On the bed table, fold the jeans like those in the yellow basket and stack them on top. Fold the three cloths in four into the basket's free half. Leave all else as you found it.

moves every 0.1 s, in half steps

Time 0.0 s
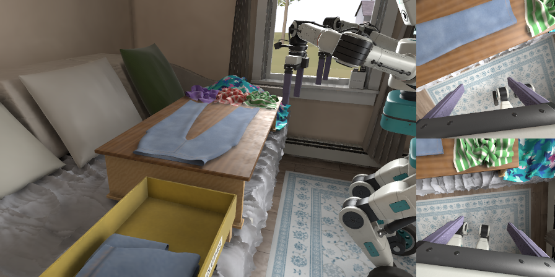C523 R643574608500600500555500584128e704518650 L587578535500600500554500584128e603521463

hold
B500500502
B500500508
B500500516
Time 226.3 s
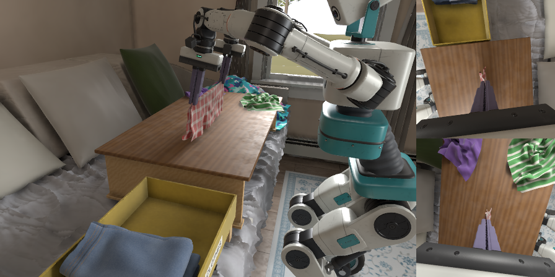C523 R518570572483598506593518469002e596516601 L490570486482598506407481531002e535509415

R511526496501500504500e514504513 L509528496501500504500
R513528496501500504500e517504515 L513528496501500504500
R515528495501500506500 L515528495503498505500
R520532493501500506500 L521532494503500507500
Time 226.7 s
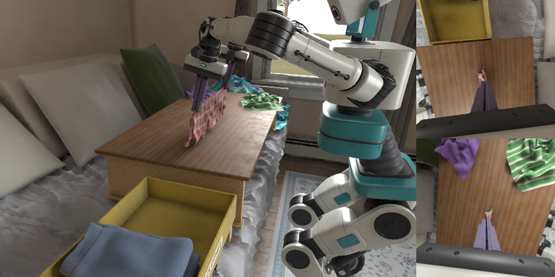C523 R521576571479597507593522470002e600517604 L493576486479597507407477530002e535510411

R526534493503500507500 L526536491502500509500
R532536490502500509500 L530538489502500509500
R539540489502500509500 L537538487503500507500
R541542487502500509500 L541540485503500507500
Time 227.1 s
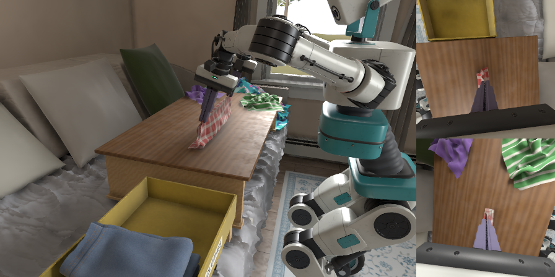C523 R528585569472596509591529470002e606521609 L500585483472596509409471530002e536513404

R543540486502500509500 L543540486502500509500e509506475
R543536486503500507500 L543538486502500509500e508504479
R541534487503500507500 L539534485502500509500
R535532488503500507500 L537532489503500507500
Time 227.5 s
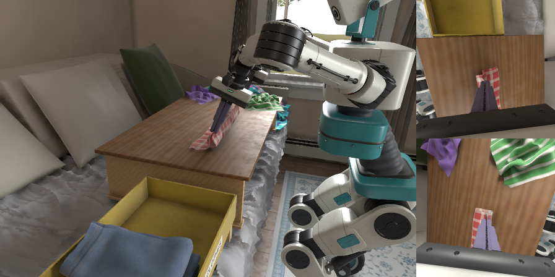C523 R537593566466593511589536471002e611524613 L509593480466593511411464529002e537515399

R532530490503500507500 L534530490501500504500e491552482
R528524491501500504500 L530526493501502504500e484600479
R524520492501500504500 L522522492501500504500e487616483
R524520492e509504506 L520518492501498504500e492610486
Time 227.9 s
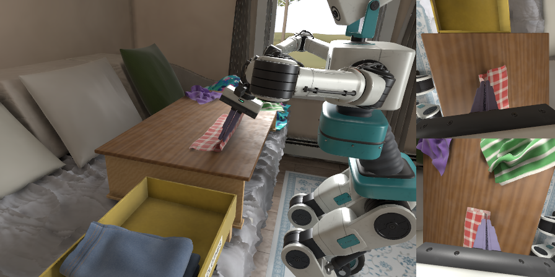C523 R543598564462592512587540471002e614527615 L516599478462592513413460529002e535532395

R526522493501500504500e507504503 L524520490501500506500e502604490
R526520491503500507500 L527522489502500509500e510596492
R528522491503500507500 L528522489503500507500e515588495
R526518493501500504500 L524520490501498506500e514570501
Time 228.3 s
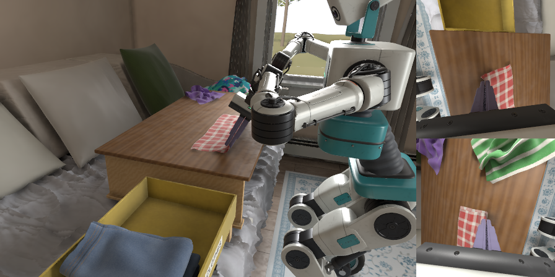C523 R549603562458590514585544472002e616529616 L521603476458590515415456528002e537554393

R515510495 L515512495e507540505
R504504499500500500500 Le500508502
hold
hold
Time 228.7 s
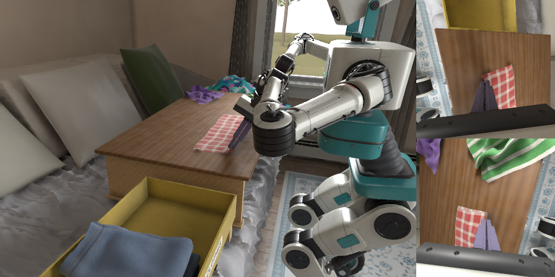C523 R551605561457589514585545472002e616529616 L523605475456589514415454527002e538558394

R493498503502500500510 L493500503500502500510
R489498504502500502515 L489500504500502500515
R489496504 L489498504500500498500
R493496503500500500524 L493494503500500498524
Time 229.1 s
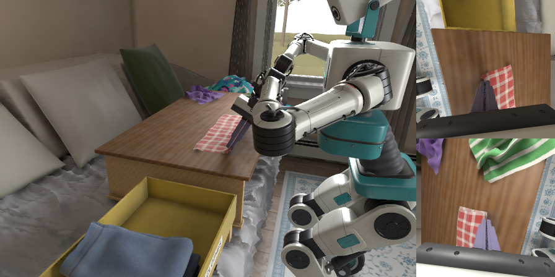C523 R549604562456589514585546473002e616529616 L522604476457589514415455528009e538558394

R496494501 L495494503
R498492500500500500507 L498494502500500500503
R502488500 L502490500
R506486499500500498500 L507484497498500498503
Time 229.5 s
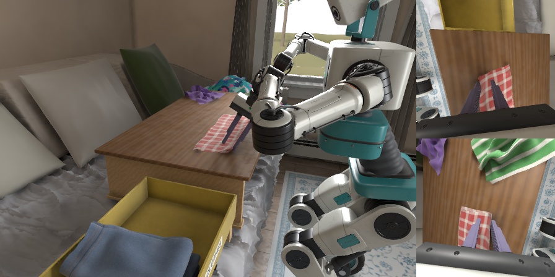C523 R549602562457589514585546473029e616528616 L521603476457589514415455528029e537557394

R511480496499500496500 L511478496
R515474495499500496506 L515474495498500498503
R520470493 L520470493499500496500
R522470492 L520468493
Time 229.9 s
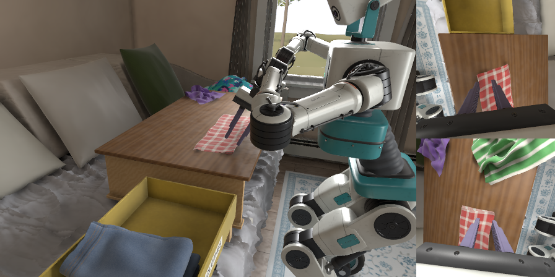C523 R552597561459590514586543472035e618526616 L524597475460590514414457528035e536555395

R513480496500500498500 L513480494
R504494499
hold
hold
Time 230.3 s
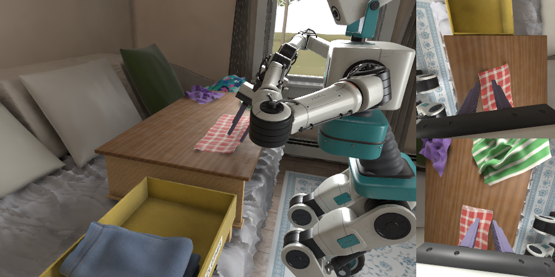C523 R554594560459590514586543472035e618525616 L526594475460591514414458528035e536553395

R510492514497500495496 L499494518494514497503
R517486528496502491493 L500490535491528496505
R520484532496502489500 L501488541491534496500
R520484532496500489490 L499490538491534494503
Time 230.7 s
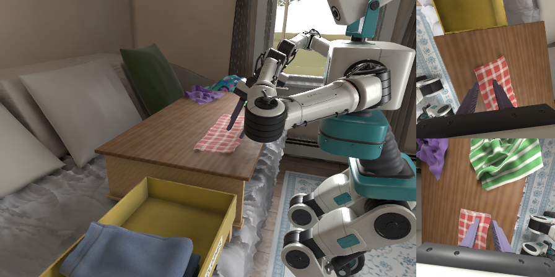C523 R557592565465593512588537471035e625525618 L526593481465592515419462545040e533552401

R518484532496500489500 L499492536491534494500
R519486530496500489497 L499494538493534497500
R521488530498500487500 L499496538493532497500
R521490530498500487496 L499496536491532494505
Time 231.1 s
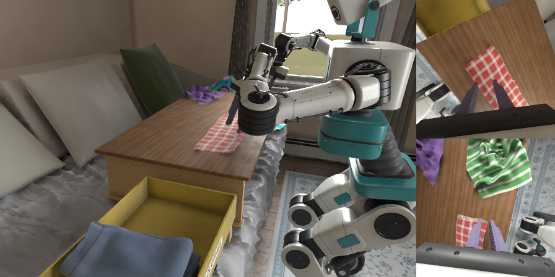C523 R562589572473596509591529470022e632526620 L526591489472595517432469567043e530551408

R519492530496500489500e526500503 L497496536491534494500
R519492528496500489497e524500502 L497498536493534497500
R521494528496502489500e522502502 L499500536493532497500
R521498528498502489500 L497500536491532496500e491484537
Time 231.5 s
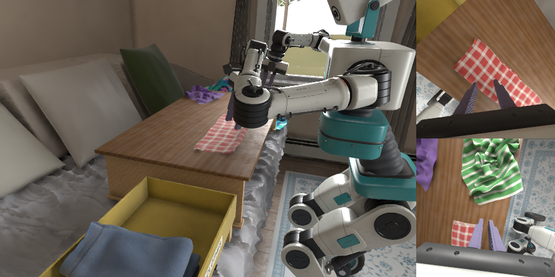C523 R566587578481598506593520469015e638527621 L525591497480597516451476584048e528550416

R520500526498500489500 L498500534491532496500e492478533
R520500526498500491495 L498500534491532496503e493488535
R520500526497500493500 L497502536493534497500
R519500528499500494500 L497506536493534497500
